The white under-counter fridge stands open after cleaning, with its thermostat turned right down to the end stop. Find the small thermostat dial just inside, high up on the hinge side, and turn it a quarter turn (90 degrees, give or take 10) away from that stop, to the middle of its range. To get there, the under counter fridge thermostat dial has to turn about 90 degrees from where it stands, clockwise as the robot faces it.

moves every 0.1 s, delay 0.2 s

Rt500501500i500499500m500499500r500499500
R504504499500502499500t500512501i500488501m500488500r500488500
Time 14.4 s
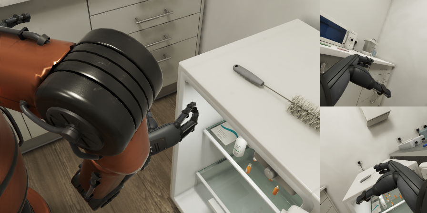C545 R504623370517513598597478486081t513490603i518589604m503590605r489590602e483554309 L399638470594514531524539411081t513510603i518411604m503411605r489410602e319584448

R511511497500505497500t500511501i500486501
R520520495500508495500t500514501i500487501m500488500r500489500
R528529493499512493500t500512500i500489500m500488500r500489500
R531534492499515492500t500505500i500499500m500495500r500493500
R531534492499516492500t500508500i500496500m500498500r500493500
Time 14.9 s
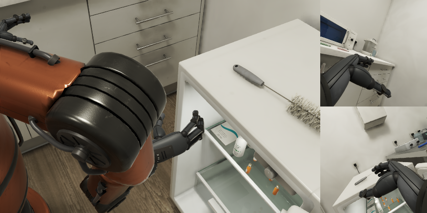C545 R511629368526512596594473478060t513503605i518574606m503577605r490577602e484561309 L399638470594514531524539411081t513510603i518411604m503411605r489410602e319584448

R531533492499516492500t500504500i500496500m500495500r500495500
R530533492498516492500i500496500m500495500
R528532493498516492500i500497500m500495500
R528531493498516492500t501512498i500494499m500497499
R528530493498516493500t500501500i500498500m500499500
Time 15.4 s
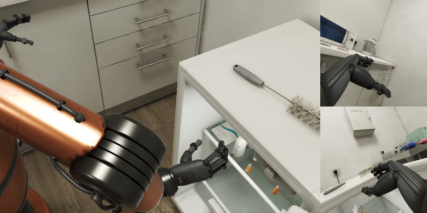C545 R529648363554507584578458453044t513511605i518568606m503568605r490567602e484586311 L399638470594514531524539411081t513510603i518411604m503411605r489410602e319584448

R527529494498517493500i500501500
R523526495498516494500
R519522495497514496500
R515516496498511498500
R511512497499508498500t500499500
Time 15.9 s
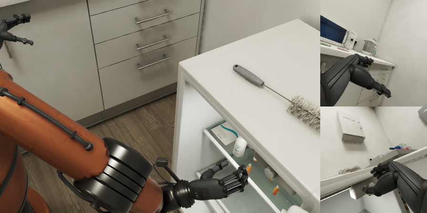C545 R544663360577500564555447435041t513513605i518566606m503567605r490567602e480609320 L399638470594514531524539411081t513510603i518411604m503411605r489410602e319584448

R506507498499505499500
R502502499
hold
hold
R501500500
R507502498
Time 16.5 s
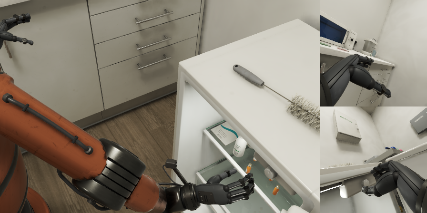C545 R548667358583500556546444431042t512512605i518567606m503567605r490567602e477617326 L399638470594514531524539411081t513510603i518411604m503411605r489410602e319584448

R514504497
R520505497
R522506498
R523505501
R522503504499500501500
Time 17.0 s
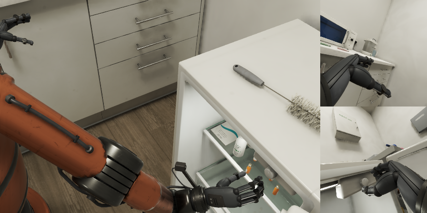C545 R555669357583499556546444431042t512512605i518567606m503567605r490567602e476620330 L399638470594514531524539411081t513510603i518411604m503411605r489410602e319584448

R518501506
R513501506
R509500505
R506500503
R503500501
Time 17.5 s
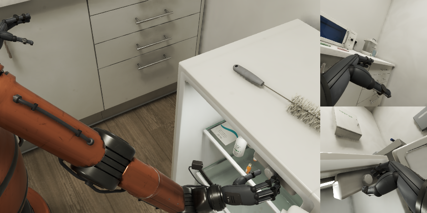C545 R565671360583500556547444432042t512512605i518567606m503567605r490567602e472627341 L399638470594514531524539411081t513510603i518411604m503411605r489410602e319584448

hold
hold
Rt500505500i500495500m500495500r500495500
R499499501
Rt500505500i500494500m500495500r500495500
Rt500504500i500494500m500495500r500494500
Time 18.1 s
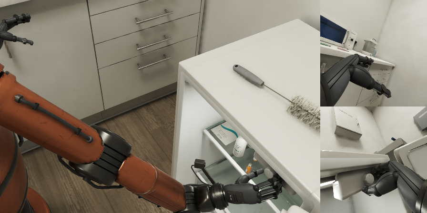C545 R566670360583500556547444432038t513514605i518564606m503564605r490565602e470629345 L399638470594514531524539411081t513510603i518411604m503411605r489410602e319584448

Rt500504500i500494500m500495500r500494500
Rt500504500i500499500m500495500r500494500
Rt500505500m500495500r500494500
Rt500505500m500499500r500494500
Rt500501500i500498500m500499500
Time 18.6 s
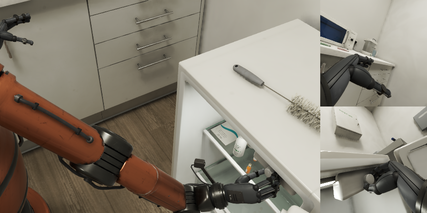C545 R566670360583500556547444432026t513520605i518560606m503557606r490556602e470628344 L399638470594514531524539411081t513510603i518411604m503411605r489410602e319584448

R500500500501500500500t500505499i500494499m500497499
R501500500505500503500t501510497i500491498m500495498
R500500501511500507500t501512497m500495498
R500500501518500512500t501513496i499491498m500494498
R500500501522500515500t500509498i499493499m500496499
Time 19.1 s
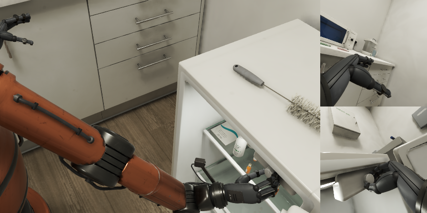C545 R566670360583500556548449429023t513522605i518558606m503557605r490551602e472627343 L399638470594514531524539411081t513510603i518411604m503411605r489410602e319584448

R500500501524500516500i499493498
R500501501525500517500t500510497i499492498m501496499e506481473
R501501501525499517500t500509497e501486471
R501500501524499516500t500511497
R501500501524499516500t500512497i500491498
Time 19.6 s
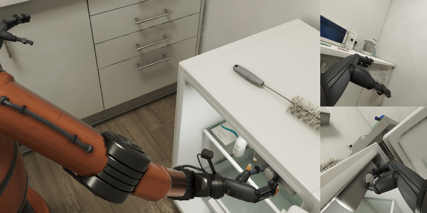C545 R566671361583500556556500417022t513523604i518559605m503556605r490551602e479615329 L399638470594514531524539411081t513510603i518411604m503411605r489410602e319584448

R501500501525500517500t500513496m500495498
R500501501524500517500
R501501501524499516500
R501501501525499516500i499491498
R501500501524500516500e496491484
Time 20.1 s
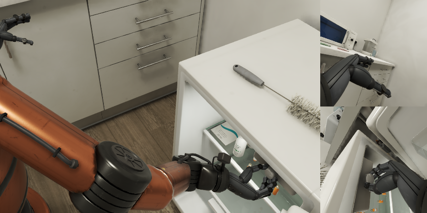C545 R566671361583500556548553430022t513523604i518558605m503555605r490551602e479606316 L399638470594514531524539411081t513510603i518411604m503411605r489410602e319584448

R501500501519500514500
R501501501513499510500e502489495
R501501500507499505500
hold
hold
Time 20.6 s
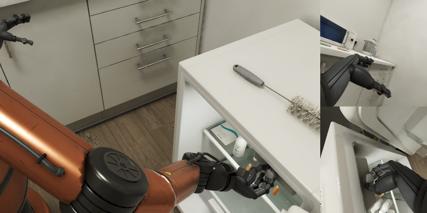C545 R566671361582500557531583454022t513522604i518558605m503555605r490551602e479601309 L399638470594514531524539411081t513510603i518411604m503411605r489410602e319584448

R497501499t500510498i499493499m500498500
R493501496t500503500i500498500m500499500
R487501493t500499500i500501500m500501500r500501500
R481499489t500496500i500503500m500504500r500504500
R473493488t500492500i500507500m500509500r500509500
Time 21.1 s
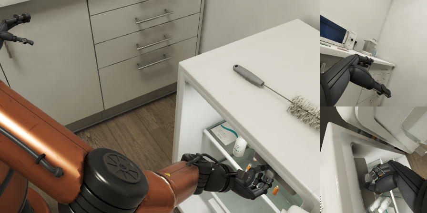C545 R564671360582500557531584455022t513523604i518559606m503555605r490551602e478600308 L399638470594514531524539411081t513510603i518411604m503411605r489410602e319584448

R465488490t500483500i500515499m500514500r500520500e492482479
R464481497m500515500r500517500e501470487
R467476503m500511500e510463498
R475478505i499503500r500507499e512467505
R483482506
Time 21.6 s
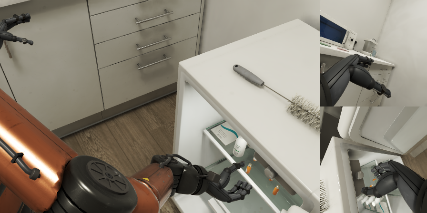C545 R547665356582501557531584455052t513508604i518573605m503571605r490570603e475591299 L399638470594514531524539411081t513510603i518411604m503411605r489410602e319584448

R491490504t499499500
Rr500501500
hold
hold
hold
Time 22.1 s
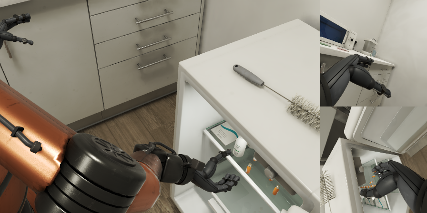C545 R540659358583501556531584455057t512505604i517574605m503574605r489575602e478581299 L399638470594514531524539411081t513510603i518411604m503411605r489410602e319584448

R500499500
hold
hold
hold
hold
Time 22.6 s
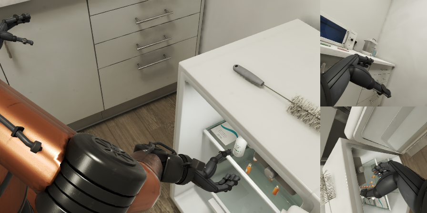C545 R540658358582500557531584455057t512505604i517574605m503574605r489575602e478581299 L399638470594514531524539411081t513510603i518411604m503411605r489410602e319584448

hold
hold
hold
hold
hold
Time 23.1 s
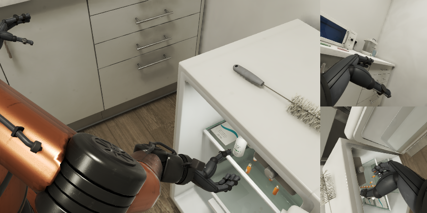C545 R540658358582500557531584455057t512505604i517574605m503574605r489575602e478581299 L399638470594514531524539411081t513510603i518411604m503411605r489410602e319584448

done
